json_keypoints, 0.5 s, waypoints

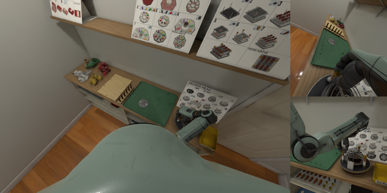R 389 -344 1010, 0 -1 -100, 86 51 0, 15, tips 20 37 148, 31 72 150, 7 72 149, -14 51 67. Base. Camera 101 -7 1807, 56 -5 -83, -10 -100 0
{"arm": {"points": [388.0, -343.1, 1130.3, 373.5, -353.0, 1010.3, 403.7, -334.9, 1010.3], "thumb": [19.9, 37.3, 148.2], "index": [30.6, 71.6, 149.6], "middle": [7.2, 71.6, 148.9], "ring": [-13.6, 51.3, 67.3]}, "base": [0.0, 0.0, 0.000]}

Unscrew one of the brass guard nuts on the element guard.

{"arm": {"points": [388.9, -344.1, 1130.0, 380.7, -349.5, 1010.0, 397.8, -338.3, 1010.1], "thumb": [16.8, 45.4, 146.2], "index": [29.6, 66.7, 147.6], "middle": [8.4, 68.8, 148.1], "ring": [-13.6, 50.5, 67.8]}, "base": [0.2, 0.0, 0.000]}
